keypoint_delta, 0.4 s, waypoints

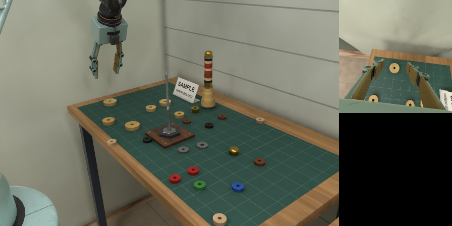R -290 384 1293, -24 91 35, 83 0 56, 84. Camera 1343, -2 42 91, 100 4 0

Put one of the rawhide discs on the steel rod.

R500629503
